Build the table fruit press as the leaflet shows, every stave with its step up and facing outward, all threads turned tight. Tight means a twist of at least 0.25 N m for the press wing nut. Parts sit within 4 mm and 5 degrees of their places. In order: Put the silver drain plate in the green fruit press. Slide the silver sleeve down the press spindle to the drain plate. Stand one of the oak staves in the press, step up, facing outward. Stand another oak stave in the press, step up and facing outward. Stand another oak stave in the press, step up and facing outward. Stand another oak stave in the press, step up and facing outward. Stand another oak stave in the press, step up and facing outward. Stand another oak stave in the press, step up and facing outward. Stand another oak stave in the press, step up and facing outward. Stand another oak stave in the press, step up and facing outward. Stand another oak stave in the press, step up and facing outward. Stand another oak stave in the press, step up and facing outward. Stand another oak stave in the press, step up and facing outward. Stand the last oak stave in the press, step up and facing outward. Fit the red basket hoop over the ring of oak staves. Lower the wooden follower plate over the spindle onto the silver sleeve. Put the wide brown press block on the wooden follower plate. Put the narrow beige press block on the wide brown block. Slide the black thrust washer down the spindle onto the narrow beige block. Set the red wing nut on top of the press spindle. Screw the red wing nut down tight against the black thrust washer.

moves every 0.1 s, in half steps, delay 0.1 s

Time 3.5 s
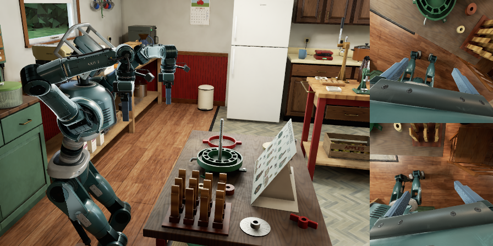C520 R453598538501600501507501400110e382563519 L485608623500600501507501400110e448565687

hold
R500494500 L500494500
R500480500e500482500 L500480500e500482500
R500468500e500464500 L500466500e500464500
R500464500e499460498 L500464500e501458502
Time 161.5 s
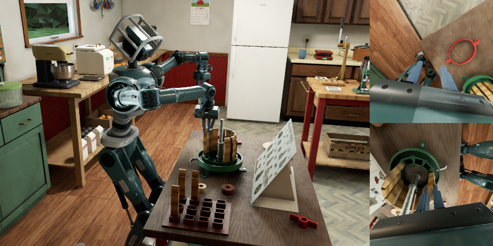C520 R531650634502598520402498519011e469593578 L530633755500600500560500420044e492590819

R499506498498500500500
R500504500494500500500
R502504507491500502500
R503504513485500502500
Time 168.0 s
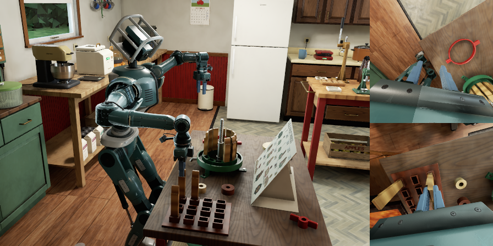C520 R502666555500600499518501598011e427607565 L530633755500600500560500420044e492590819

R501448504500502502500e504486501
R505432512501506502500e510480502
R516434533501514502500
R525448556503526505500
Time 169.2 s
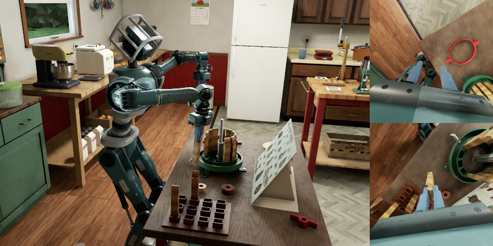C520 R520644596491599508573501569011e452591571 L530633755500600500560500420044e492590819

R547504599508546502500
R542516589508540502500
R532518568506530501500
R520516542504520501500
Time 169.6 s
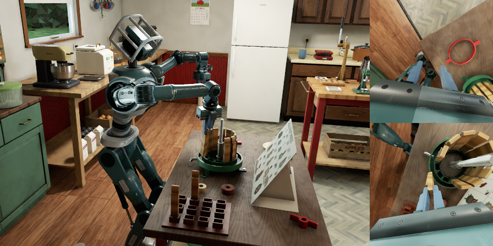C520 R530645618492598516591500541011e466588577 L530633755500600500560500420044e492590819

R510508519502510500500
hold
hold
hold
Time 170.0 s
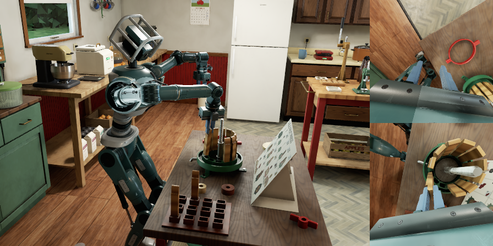C520 R533647624493598518595501532011e469589580 L530633755500600500560500420044e492590819

hold
R501504502
R503508505e505494505
R504512507
R506512508498500501500
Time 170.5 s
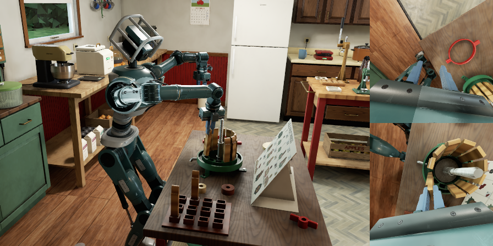C520 R534648625493598518595501532011e470588580 L530633755500600500560500420044e492590819

R505514505
R501514502
R500510498
R501506496
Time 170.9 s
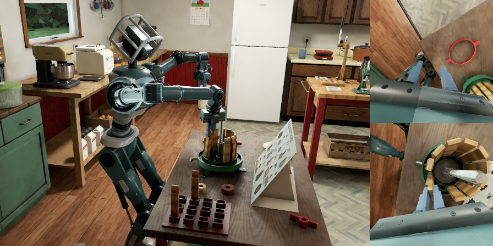C520 R534651626492598517595502532011e472589581 L530633755500600500560500420044e492590819

R500504500495500497500
R497502505491500496500
R495504511485500494500
R494506517483500496500
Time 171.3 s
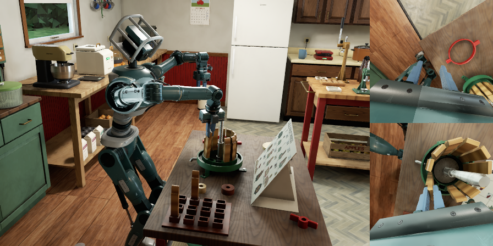C520 R534652626495599513595501532011e471588581 L530633755500600500560500420044e492590819

R496506517483500496500
R496508516485498494500
R495510511491500496500
R496514509494500499500
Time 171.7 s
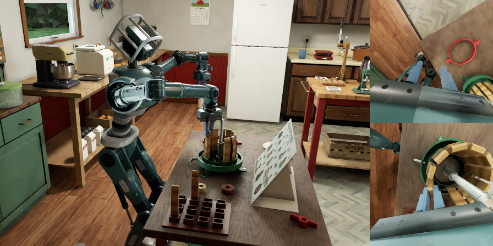C520 R533654630499600501594501533011e474586584 L530633755500600500560500420044e492590819

R499518506
R499520504498500500500
R500516502
R500512502
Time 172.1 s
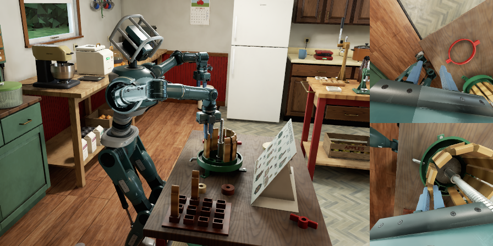C520 R532657631500600498595501533011e475586585 L530633755500600500560500420044e492590819

hold
hold
hold
R498502500500500500521
hold
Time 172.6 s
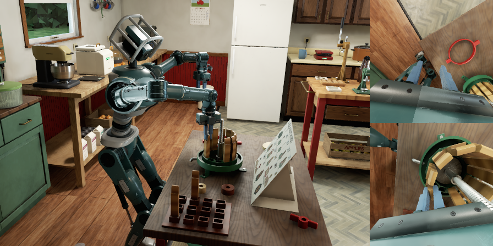C520 R532658631500600498595501533011e476587585 L530633755500600500560500420044e492590819

hold
hold
hold
hold
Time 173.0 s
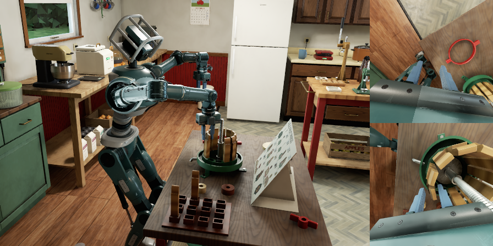C520 R532659631500600498594501533032e475587585 L530633755500600500560500420044e492590819

R500494500
R500486500
R499474496500498500500
R499462489500496500500
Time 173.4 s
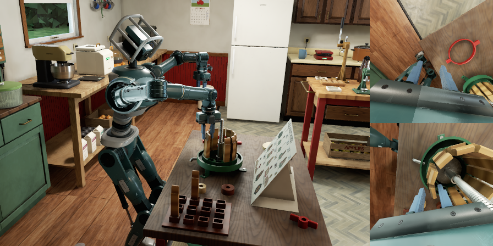C520 R532657631500600498594501533032e475586585 L530633755500600500560500420044e492590819

R494462467500488500500
R485474436500476500500
R481490411500464500500
R477504393500458500500e437520457
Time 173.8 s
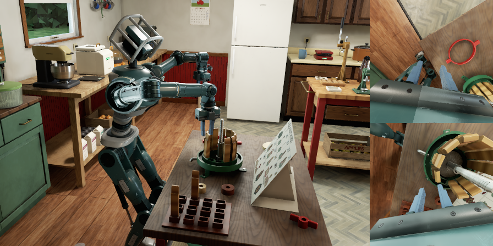C520 R530650621500600499589501545032e469585581 L530633755500600500560500420044e492590819

R475512385500456500500e434524461
R475514385500454500500e437528465
R475516385500454500500
R475516385498454500500
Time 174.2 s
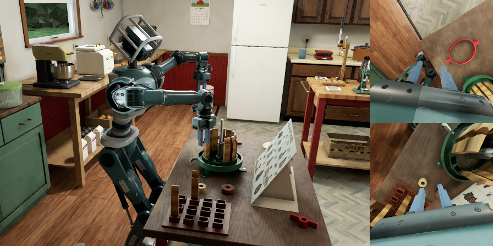C520 R525652596500600500570500572032e455591572 L530633755500600500560500420044e492590819

R473514384498454500500
R473514384498454500500
R475514386498456501500
R478512391498458501500
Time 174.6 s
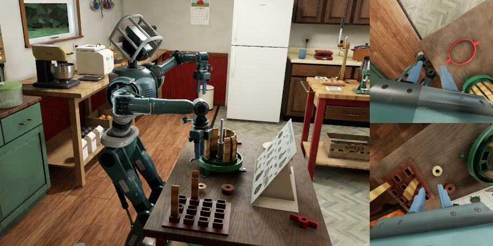C520 R519655571501600500542500591032e444597568 L530633755500600500560500420044e492590819

R482510409500464500500e490502498
R485508436500474500500
R492504465498484500500
hold
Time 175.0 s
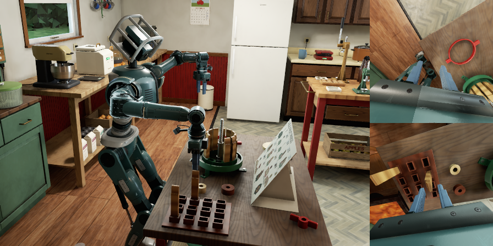C520 R515657553500600501520499598032e441599567 L530633755500600500560500420044e492590819

hold
hold
hold
hold
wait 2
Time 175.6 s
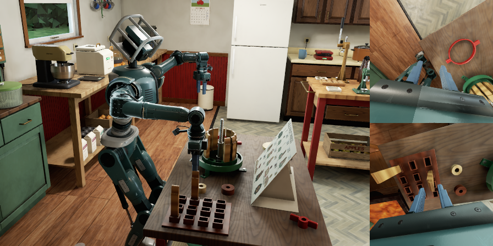C520 R515657553500600500518500598032e441599567 L530633755500600500560500420044e492590819

R500504500
R500510500
R500522500
R500530500498500501500
R500532500
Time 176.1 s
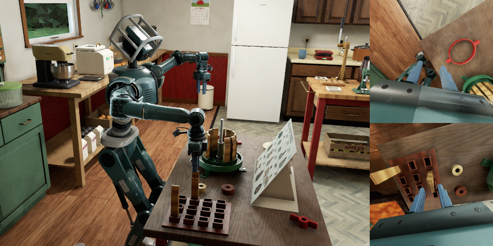C520 R515660553500600500518500598032e441600567 L530633755500600500560500420044e492590819

R500530500
R500522500
R500512500
hold
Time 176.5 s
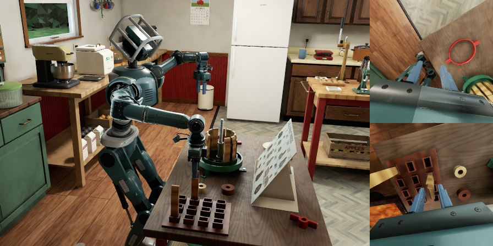C520 R515666553499600499518501598032e442601567 L530633755500600500560500420044e492590819

R500502500
R500500500500500500468
hold
hold
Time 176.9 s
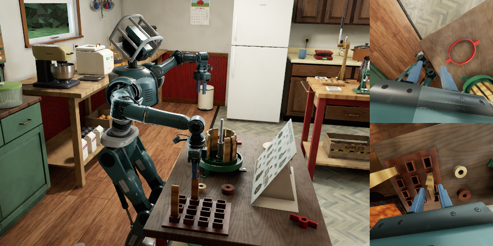C520 R515667553500600499518501598032e442601567 L530633755500600500560500420044e492590819

hold
hold
hold
R500498500
R500486500
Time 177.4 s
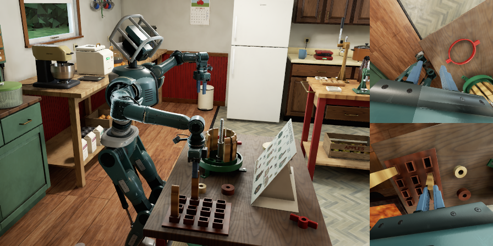C520 R515667553500600499518501598011e442601567 L530633755500600500560500420044e492590819

R500472500
R501450502
R504434509502502500500
R513438532501508502500
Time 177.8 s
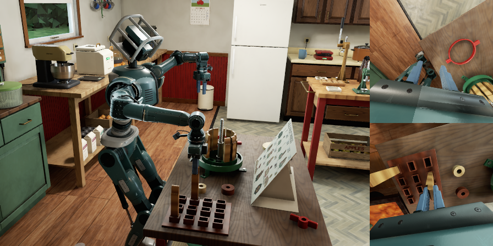C520 R516660553500600499518501598011e441600567 L530633755500600500560500420044e492590819

R523450557501514504500
R533466581502520507500e538470514
R540476595504522509500
R541480601504524509500
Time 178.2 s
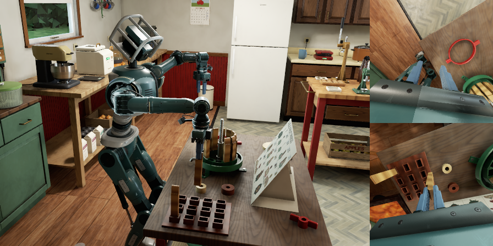C520 R520649565497600500528501596011e446595569 L530633755500600500560500420044e492590819

R540482603504524507500
R543482601506524508500
R543482601506524508500
R543482601506524508500
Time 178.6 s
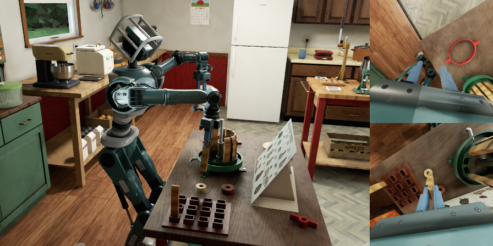C520 R529645587490599504544500590011e459590574 L530633755500600500560500420044e492590819

R541484601504524507500e560478542
R538496594505522505500e556486541
R533510581505520505500e547496536
R525518558505514503500e534502527
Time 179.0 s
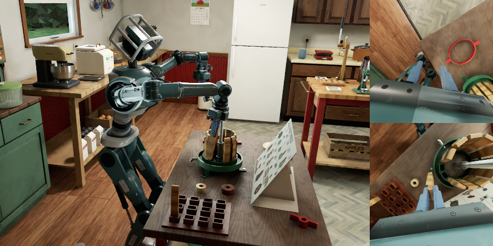C520 R538643609486599510559501580011e473586583 L530633755500600500560500420044e492590819

R516520533504508501500
R507512514502504500500
R501504504
hold
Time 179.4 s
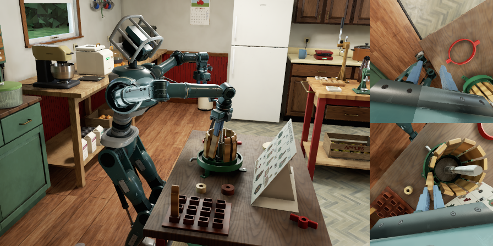C520 R542646617485598513565500576011e478587587 L530633755500600500560500420044e492590819

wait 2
R500502502
R500506506
R499512512498500501500
R499516512
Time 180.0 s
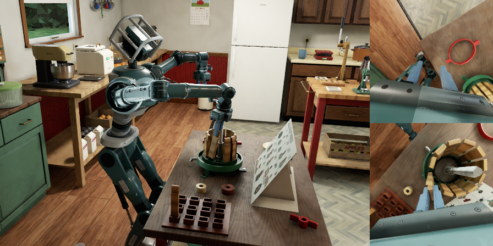C520 R542647618485598513565500576011e478587587 L530633755500600500560500420044e492590819

R500516508
R501514504
R502510500
R502508499
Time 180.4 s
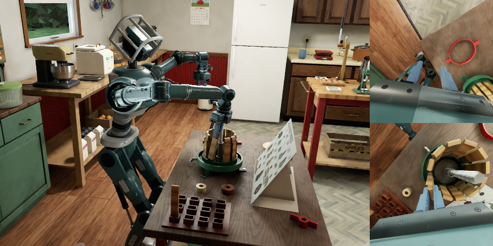C520 R542650620484598512565501576011e479588588 L530633755500600500560500420044e492590819

R500504500497500497500
R495504503494500492500
R490502508490500489500
R487504511489500487500
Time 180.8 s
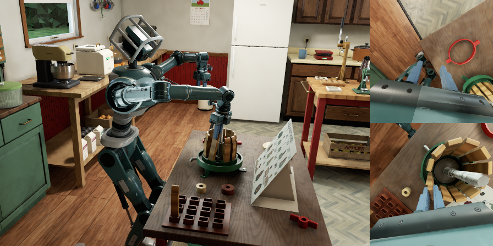C520 R541652621487599510565501576011e479588587 L530633755500600500560500420044e492590819

R487506511489500487500
R487508511490500489500
R489512510494500492500
R492514508497498495500
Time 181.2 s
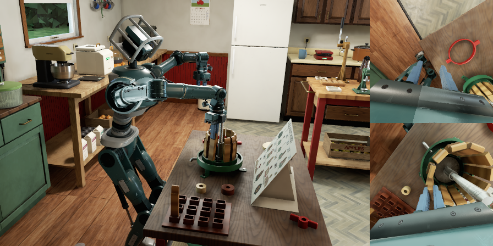C520 R538653623496600501565501576011e475586585 L530633755500600500560500420044e492590819

R495518505499498498500
R495520503500500500500
R498518501
R498512501
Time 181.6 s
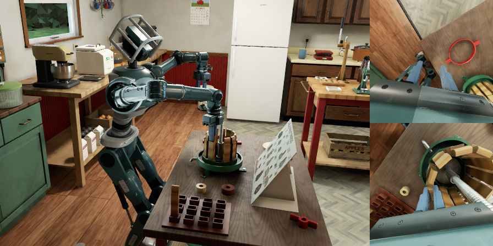C520 R537657624500600499565501576011e475587584 L530633755500600500560500420044e492590819

hold
hold
R500502500500500502521
hold
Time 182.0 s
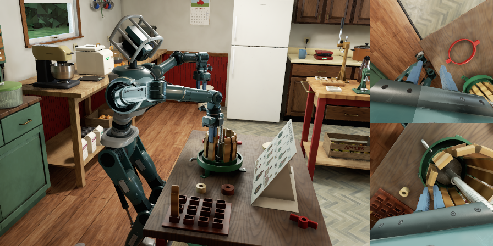C520 R537658624500600499565501576011e475587584 L530633755500600500560500420044e492590819

hold
R500500500502500500500
R500498500
R500490500
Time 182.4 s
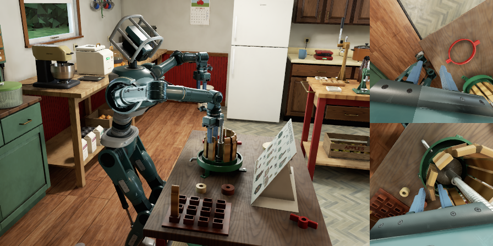C520 R537658624499600499565501576032e475587584 L530633755500600500560500420044e492590819

R498480500
R496468493
R491460479500496500500
R481466452500492500500
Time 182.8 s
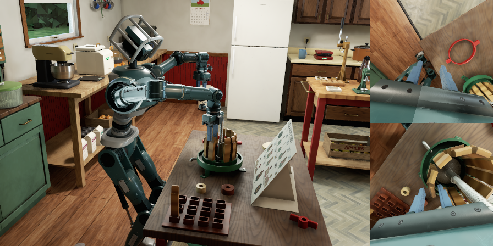C520 R537654623499600499565501576032e474586584 L530633755500600500560500420044e492590819

R470482424500488500500
R461498401500486500500e433512456
R455508392500484500500e426518457
R454510389500482500500
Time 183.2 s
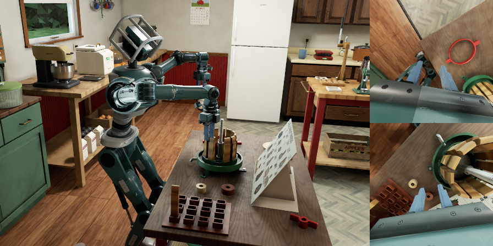C520 R531650608499600499559501581032e463587576 L530633755500600500560500420044e492590819

R454510389498482500500
R456510390498484500500
R456510388500484500500
R454510387500482500500
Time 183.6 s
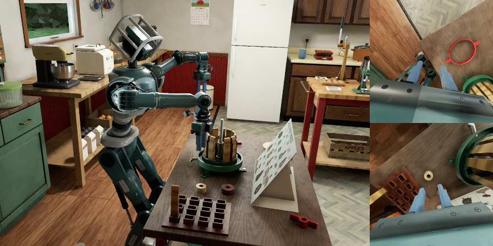C520 R521652584500600500548500588032e447594569 L530633755500600500560500420044e492590819

R454512387498482500500
R454512389498484501500
R454510389498484501500e468512496
R454510387500482500500e476508498
